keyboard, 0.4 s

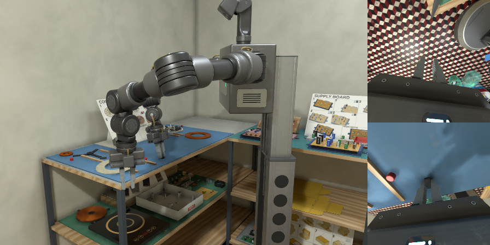R -115 450 1395, 17 98 -12, 62 0 79, 13. L -190 399 916, 0 100 0, 94 0 34, 20. Base. Camera 1312, 0 20 98, 100 1 0

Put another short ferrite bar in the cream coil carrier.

R> a8 r48 w45 e4 x5
